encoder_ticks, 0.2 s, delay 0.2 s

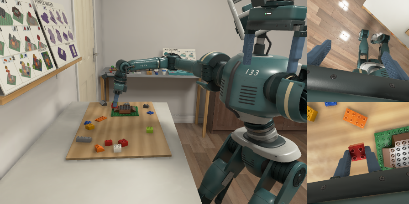R joints 87 91 -89 93 -95 77 24, 408 -564 905, 20 -8 -98, -36 -93 0, 30. L joints 157 52 -113 98 135 -115 48, 325 273 1236, 0 0 -100, 0 -100 0, 110. Torso joints 343. Base. Camera 826 656 1310, -45 -84 -29, -89 46 3
3040,3080,1036,3104,968,2922,2317,30,3830,2640,766,3167,3579,736,2599,110,343,0,0,2048

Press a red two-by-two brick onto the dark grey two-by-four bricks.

3029,3208,1005,3047,1013,2875,2134,17,3830,2638,767,3164,3579,735,2598,110,342,0,0,2048
